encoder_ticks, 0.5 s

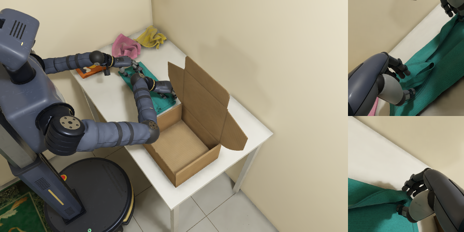R joints 55 9 -80 81 4 -90 90, 606 -17 809, 22 -12 -97, 91 -32 24, 31, tips 15 23 124, 21 70 125, 4 68 125, -13 72 123, -28 72 110. L joints 5 40 -22 115 21 -48 23, 526 222 819, 30 -8 -95, -92 25 -31, 31, tips 15 -24 124, 21 -70 126, 4 -71 125, -13 -66 122, -28 -69 110. Torso joints 686. Base. Camera 79 -804 1933, 34 48 -81, 81 -58 0
2669,2153,1133,2970,2094,1029,3074,31,15,23,124,21,70,125,4,68,125,-13,72,123,-28,72,110,2100,2507,1802,3359,2282,1502,2315,31,15,-24,124,21,-70,126,4,-71,125,-13,-66,122,-28,-69,110,686,0,0,2048

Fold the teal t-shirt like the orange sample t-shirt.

2662,2161,1132,2999,2089,1010,3077,36,15,21,124,21,72,125,4,72,125,-12,72,122,-28,75,109,2089,2513,1808,3376,2279,1497,2320,35,15,-21,124,21,-72,125,4,-72,125,-12,-72,122,-28,-74,109,686,0,0,2048
